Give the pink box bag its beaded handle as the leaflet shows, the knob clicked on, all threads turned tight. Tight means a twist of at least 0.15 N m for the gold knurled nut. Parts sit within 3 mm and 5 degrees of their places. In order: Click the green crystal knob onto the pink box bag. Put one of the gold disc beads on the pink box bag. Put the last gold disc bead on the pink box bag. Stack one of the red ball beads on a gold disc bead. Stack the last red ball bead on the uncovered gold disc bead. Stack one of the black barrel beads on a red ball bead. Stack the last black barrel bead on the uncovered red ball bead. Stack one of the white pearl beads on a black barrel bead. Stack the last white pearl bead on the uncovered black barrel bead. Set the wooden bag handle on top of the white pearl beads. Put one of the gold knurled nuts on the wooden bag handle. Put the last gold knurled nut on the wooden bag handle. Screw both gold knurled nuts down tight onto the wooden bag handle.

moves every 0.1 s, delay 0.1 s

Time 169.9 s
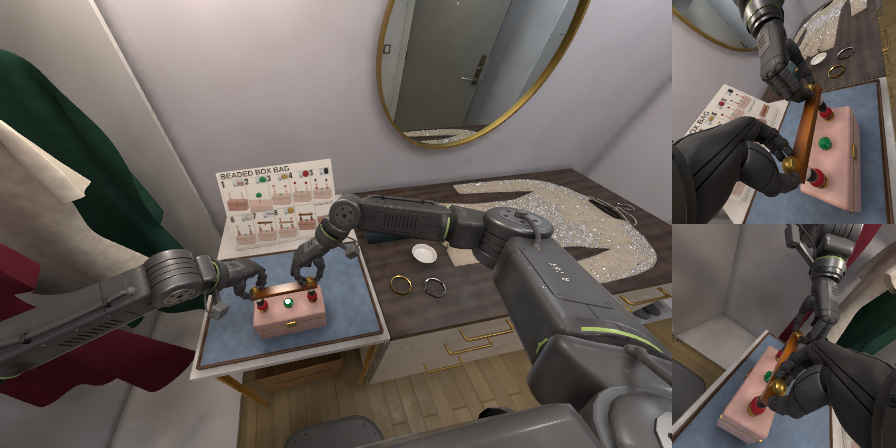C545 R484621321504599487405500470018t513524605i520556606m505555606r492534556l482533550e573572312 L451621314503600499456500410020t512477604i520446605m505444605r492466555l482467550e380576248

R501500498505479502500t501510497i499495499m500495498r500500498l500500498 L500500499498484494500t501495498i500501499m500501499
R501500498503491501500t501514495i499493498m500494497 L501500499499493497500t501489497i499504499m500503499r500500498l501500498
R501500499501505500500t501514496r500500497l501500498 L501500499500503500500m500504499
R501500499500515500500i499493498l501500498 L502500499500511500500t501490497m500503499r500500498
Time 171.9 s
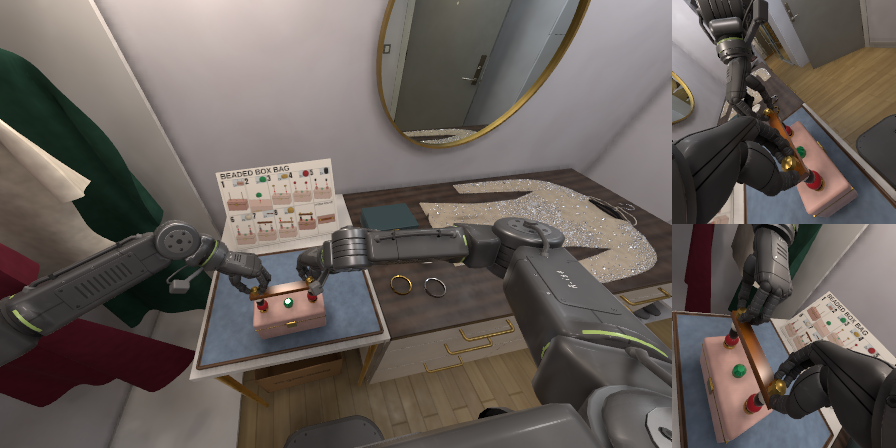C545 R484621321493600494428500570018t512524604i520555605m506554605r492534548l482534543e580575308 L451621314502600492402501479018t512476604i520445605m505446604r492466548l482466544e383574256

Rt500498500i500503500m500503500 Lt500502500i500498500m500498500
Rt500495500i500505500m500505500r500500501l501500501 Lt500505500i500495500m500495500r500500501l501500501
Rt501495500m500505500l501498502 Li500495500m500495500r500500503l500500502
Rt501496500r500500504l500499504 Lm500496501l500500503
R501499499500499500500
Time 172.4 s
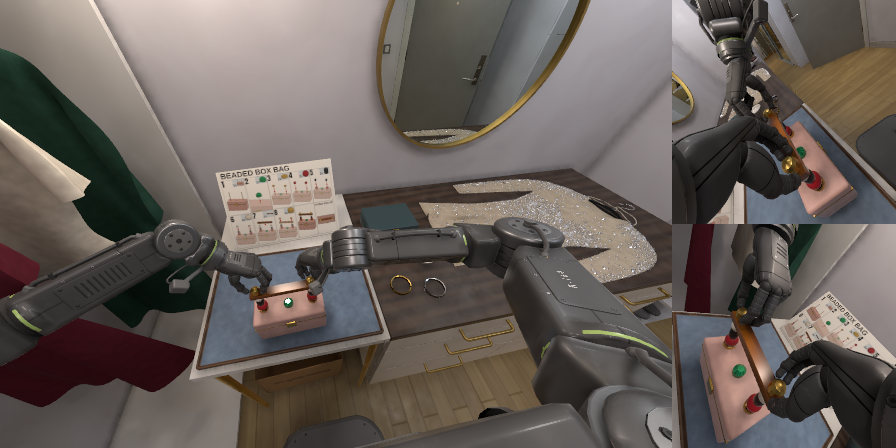C545 R484621321494600493428500570028t512520604i520560605m506559605r492534549l482533544e580575308 L451621314502600492402501479027t512481604i520440605m505441604r492466550l482466545e383574256

R500499499499493501500 L501499498502495501500r500500502l500500502
R500499499497487503500r500500502l501500501 L501499497504489501500t500501500
R500499500494480504500m500501500l501500501 L501499497506482502500r500500502l500500501
R501499500493475505500r500500502l500500501 L501499497507477503500l500500501
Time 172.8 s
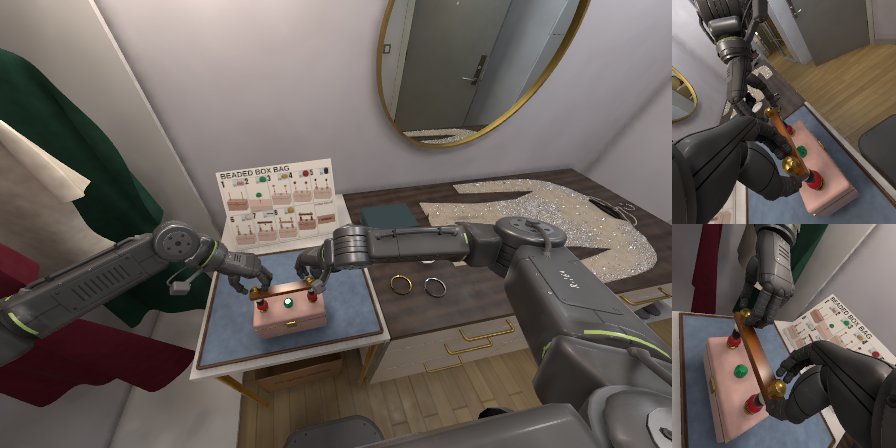C545 R484621321493599491422500563029t512518604i520561605m506560605r492534552l482533547e582574308 L451621314502600494404500472029t512482604i520440605m505440605r492466553l481466548e381574253

R501499501493473505500l500500501 L501500497507475503500r500500503l501501502
R501499501493472504500r500500502l500500501 L501500498506475503500
R500499501495472503500l500500501 L501500498504475502500
R499499500496470501500l500500502 L501499499502474501500e498499496
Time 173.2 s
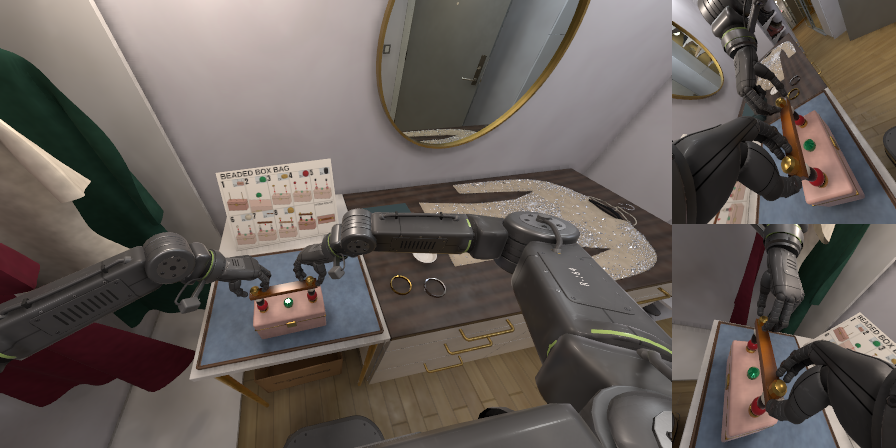C545 R484621321493598480406500535030t512518604i520561605m506561605r492534554l482533549e582571309 L451621314498600502416500446030t512482604i520440605m505440605r492466555l482467550e379573249

R499499500499467501500r500500501 L501499499500472499500
R499498498502463500500t500503500i500498500m500498500 L500499500498471498500t500498500i500502500m500503500
R499499497506459501500t500505500i500495500m500496500 L500500500497470495500t500496500i500505500m500505500
R499499496510458502500m500496500 L499500500496471494500m500505500
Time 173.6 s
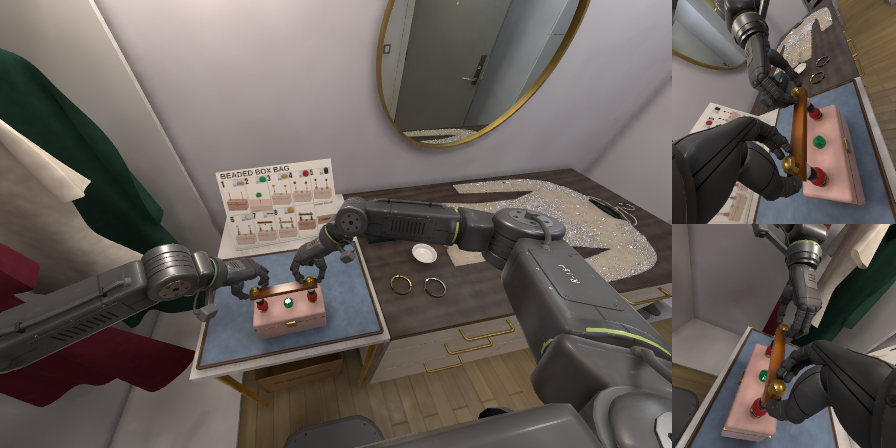C545 R484621322501598478400500496028t513520604i520559605m506560605r492534556l482533550e575572311 L451621314499600501438500422027t512481604i520441605m505441605r492466556l482467550e379574248

R500500497511462503500t500504500i500495500m500496500 L500499499496474493500t500496500i500505500m500505500
R500500497510469503500t500504500i500496500m500496500e484499505 L500500499496479493500t500497500
R501500498506480502500t500501500i500499500m500499500 L500500499498486495500t500497500
R501500499503491501500t500507498i499497499m499498499r500500499l501500499 L500500499499494498500i499502500m500502499
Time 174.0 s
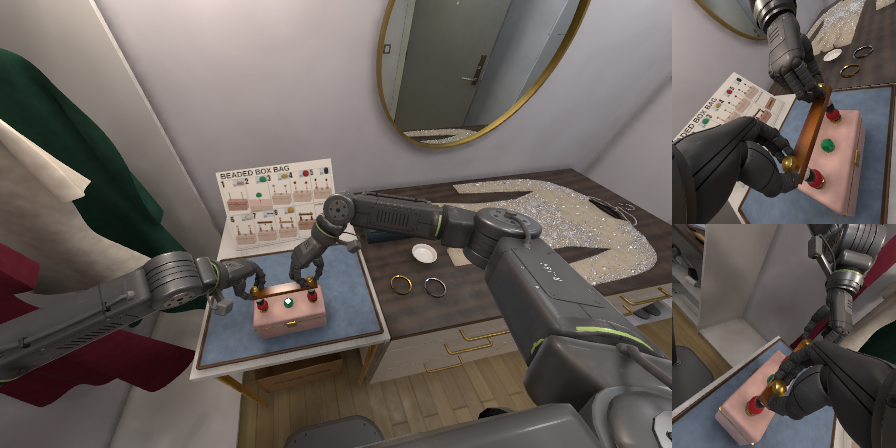C545 R484621321505599491411500455018t513524605i520554605m506555605r492534556l482533550e570573313 L451621314507600497464500407018t512477604i521446605m505446606r492466556l482467550e379576247

R501500499501505501500t501513496i499495498m499495498r500500497l501500498 L501500499500503500500t501493498i499504499m500505498r500500498l500500499
R501500499501516500500t501510497m500496499 L501500499500511500500t502487496i498507498m500507497l500500498
R501500499500527500500t500510497i499495499m500496499l501500498 L501500499500517500500t501486496i499508497m500507497r500500497
R501500499500533500500i499495499r500500498l501500498 L501500499500522500500t501485495i499509497m500508497l501500498
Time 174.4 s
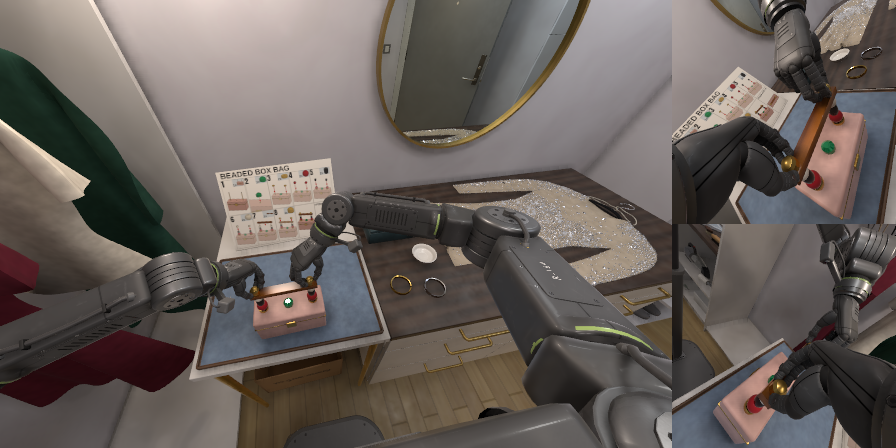C545 R484621321504600492408500460015t513526604i520553605m505554604r492534553l482533548e573572312 L451621314508600496460500408015t513475604i520447605m505448605r492466554l482467548e379575247

R501500499500536501500r500500498 L501500499500525500500t501486496r500500498l501500498
R501499499500536501500r500500498l500500498 L501500499500526500500i499508498r500500498
R501499499500534501500t502511497i499494498m500495498r500500498l500500498e514494496 L501500499500526500500r500500498l500500498
R501499499500533500500t502513496m500494498r500500498l500500498 L501500499500526500500
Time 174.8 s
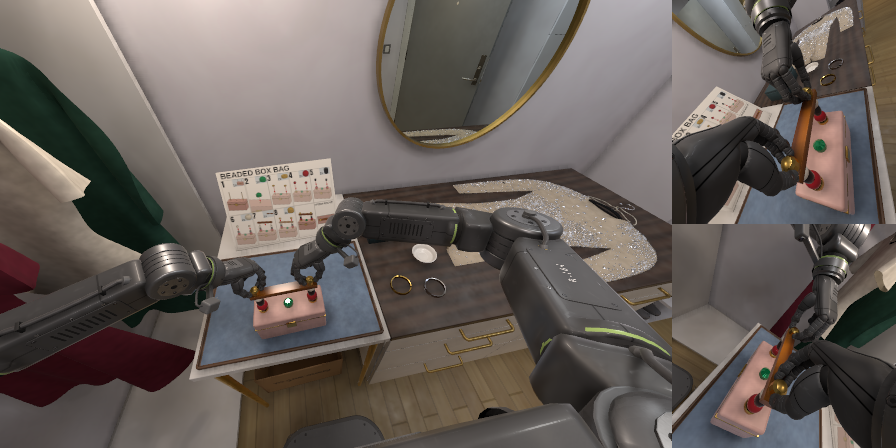C545 R484621321500600491400500501015t512526604i520553605m505554605r492534551l483533546e580571310 L451621314507600494436500424014t512475604i521448605m506448605r492466551l483467546e379573248

R501500499500533500500t502514496i499493498r500500498l500500498 L500500499500527500500t502488496i498506498m499507497r500500498l500500498
R501500499500534500500r500501498 L500500499500528500500t502489497m499506498r499500498
R501500499500535500500l500501499 L501500499501529500500t501490497i499505498r499500498
R501499499500535500500t502512496i499494498 L501499499501528500500i499506498r500499498l500499499
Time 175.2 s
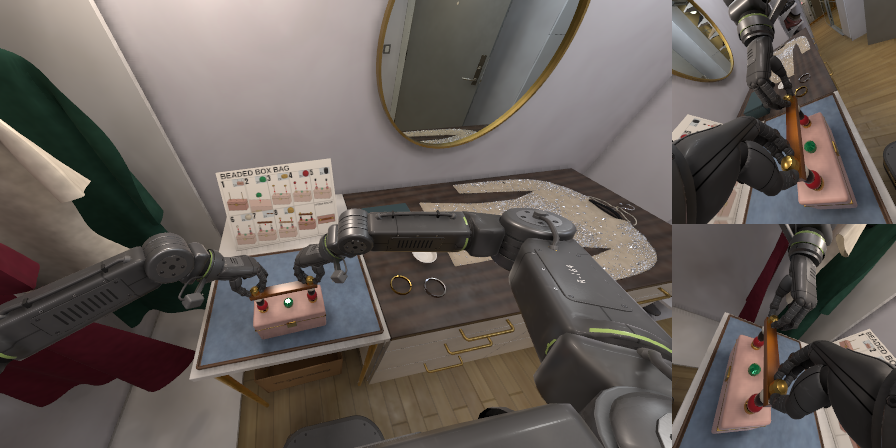C545 R484621321497600492408500539014t512527604i520553605m505554605r492534548l482533544e581572309 L451621314505600492415500448014t513475604i520447605m505448605r492466549l482467544e380573251

R500499499500532501500t502509497m500495498r499501499 L501499499501525500500t500489497i499507498
R500499499500526501500t502506499i499496499m500497499 L501499499500521500500t500491498i499505499m500505499e507500514
R500498499500517501500t501502500i499499500m500499500r500500499 L501499499500514501500t500497499i500502499m500502499r500501500
R501498499500508500500t500501500i500501500m500501500r501499500 L500498499t500501500i500499500m500499500r500501501l500501501
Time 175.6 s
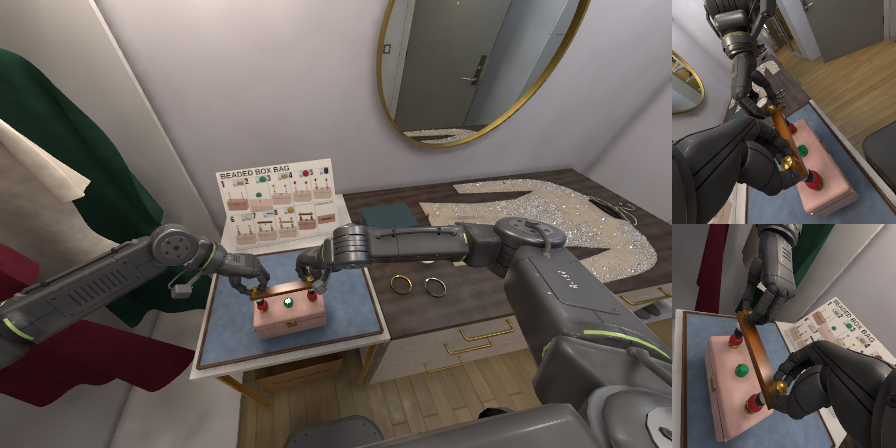C545 R484621321494600494427500569015t512525604i520553605m505554605r491535548l482534544e579576308 L451621314503600492403501474014t513475604i520447605m504449605r492465548l482466543e382574255

Rt500500499i500502500m500502500 Lt500501500m500498500
Rt500499500i500502500m500502500 L500499498500500500500t500502500i500498500m500498500
Rt501498500i500502500m500503500 Lt500502500i500498500m500497500
Rt501495500i500505500m500505500r500500501l500499501 Lt500505500i500495500m500493500r500500501l500500501
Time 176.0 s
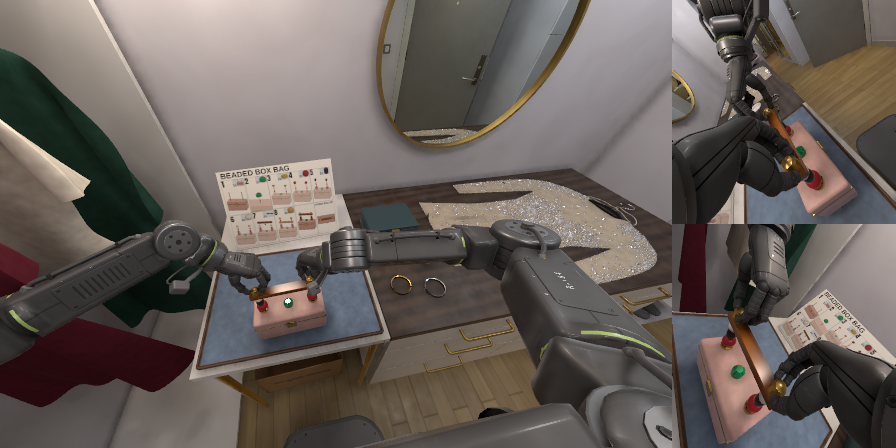C545 R484621321493600494430500572019t511524604i520555605m505556605r492534548l482534544e579577308 L451621314502600492402500478019t514477604i521445605m504446605r492466549l482467544e382574256

Rt501495500m500504500r499500503l500499503 L501499499t499504500m501492500r500500503
Rr499499503 Lm501495500r500501503l500499503
Rr499500505l500500504 Lt499502500i499498500m501499500r500501503l500500503
Rt500499500i499501500 Lr500500502
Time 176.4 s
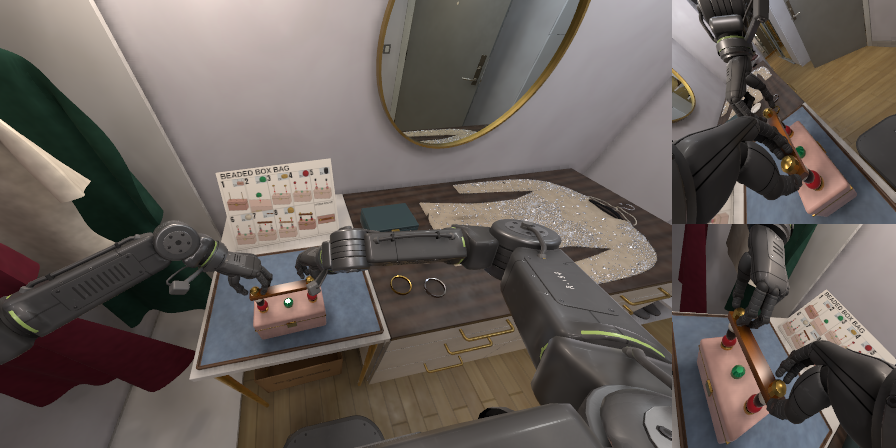C545 R484621321493600494430500572029t512519604i521560605m505560605r492534551l482533546e579577308 L451621314502600491403500478029t513481604i521440605m505439605r492467551l482466546e382574256

Rl500500503 Lr500499503l501501502
Rr500500502 L501499499l501501502
Ll500500501
Ll500500501
